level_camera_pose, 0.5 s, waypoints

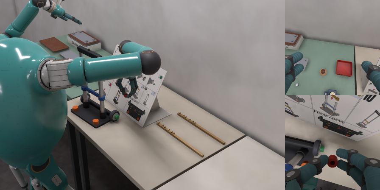R -80 899 1504, -3 100 -3, 88 1 -48, 13, tips 0 -15 145, 12 14 146, -12 14 147. L -392 680 1933, 56 63 54, 70 0 -71, 105, tips 0 62 146, 12 -60 146, -12 -60 146. Base. Camera 1823, 0 52 86, 100 1 0
R480725626497600497588501452013t500500500i500500500m500500500 L402670733556563554570500429105t500500500i500500500m500500500 B500500500

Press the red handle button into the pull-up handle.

R487729605500600498598500479008t500503499m500497499 L402670733555563554570500429105t500501500i500501500m500501500
